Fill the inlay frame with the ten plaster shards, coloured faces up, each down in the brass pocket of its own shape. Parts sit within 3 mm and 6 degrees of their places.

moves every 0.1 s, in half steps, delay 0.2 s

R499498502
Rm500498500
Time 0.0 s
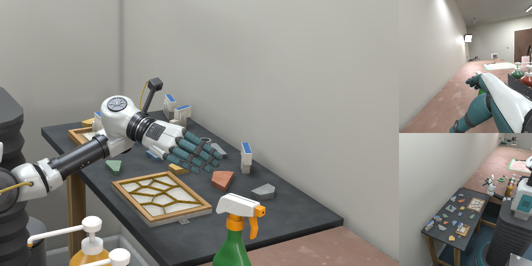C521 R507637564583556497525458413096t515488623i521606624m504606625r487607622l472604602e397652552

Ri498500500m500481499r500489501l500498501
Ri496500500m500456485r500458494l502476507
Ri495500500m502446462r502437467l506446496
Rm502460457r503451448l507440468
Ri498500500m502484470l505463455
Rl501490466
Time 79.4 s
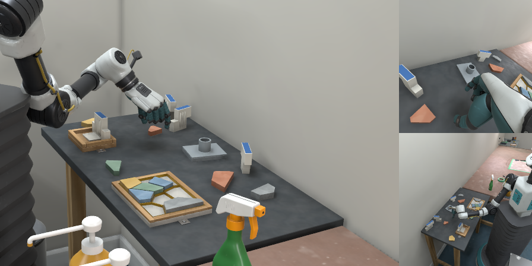C521 R472673718514595527589499455041t515508624i515585626m506543574r490540566l479539560e408633646

R491522559504498498500
R494524533
R496518515
R498508503
hold
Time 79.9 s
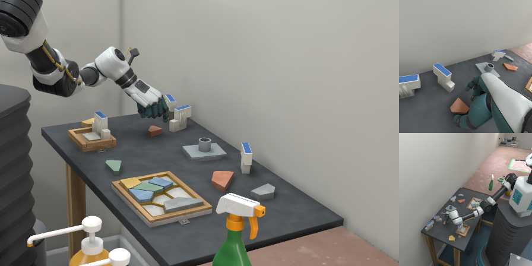C521 R470677735515594530590500456041t515508624i515585626m506543574r490540566l479539560e411621657

hold
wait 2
R497496498
R497496495
hold
hold
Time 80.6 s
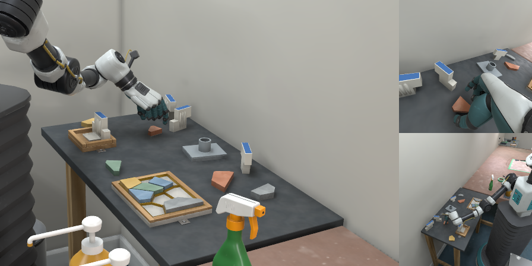C521 R470678735515594531590500456041t515508624i515585626m506543574r490540566l479539560e411622657

hold
R498498499t500505500i500496500
R498502499
R497508498500502500500t500505500i500496500
R497514498t500502500
R497520498t500506500i500493500m500500498r500501498l500500498
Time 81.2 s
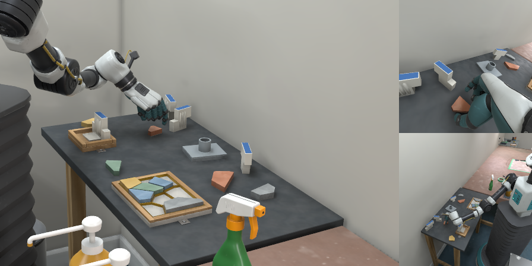C521 R470679735515594531590500456035t515512624i515582626m506543574r490540566l479539560e411622657

R498522499t500501500i500498500m499500500r500501500l501500500
R498520499t500506499i500493499m500500498r500500499l500500499
R497514498t500498500i500502500m500500501r500500501l500500501
R497506498
hold
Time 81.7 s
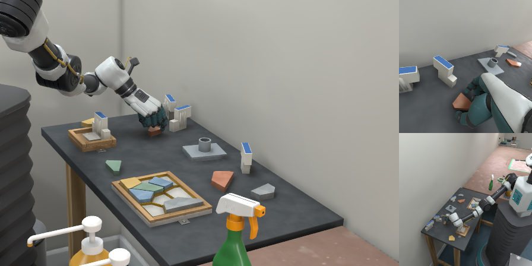C521 R470685735515594530590500455026t515518624i515575625m506543573r490540565l479539559e412620659

hold
hold
Rt500505500i500494500
hold
Rt500505500i500494500
Rt500504500i500494500
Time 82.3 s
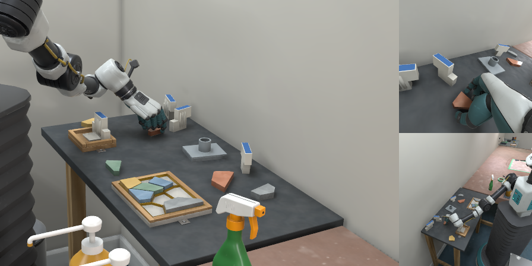C521 R470686735515594531590500456026t515518624i515574626m506543574r490541566l479539560e412619659

Rt500504500i500494500
Rt500504500i500494500
Rt500504500i500493500
Rt500502500i500496499
Rt500504499i500495498m500500498r500500498l500500498
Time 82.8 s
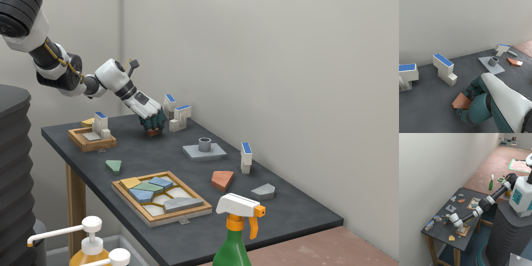C521 R470686735515594531590500456018t515522625i515568626m506543574r490541566l479539560e412619659

Rm500500497r500500497
R497492500t501507499i501494499m500500497l501500497
R497484500t500507499m500500497r500500497
R498472499
R497464498i500493499m500500498r499501498l500501498
